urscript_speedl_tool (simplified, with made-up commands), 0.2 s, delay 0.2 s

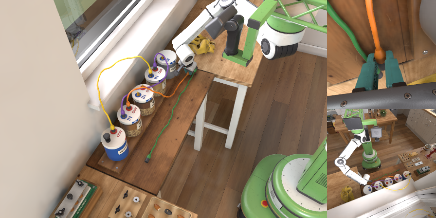R 95 1216 1239, 12 92 36, -84 -10 54, 18. Base. Camera 2041, -4 78 62, 100 5 0

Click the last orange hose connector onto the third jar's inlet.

speedl(in_tool([-0.019, -0.028, -0.196, 0.03, 0.77, -0.30]), a=5)
rq_move(255)
set_base([0.000, 0.000, 0.00])
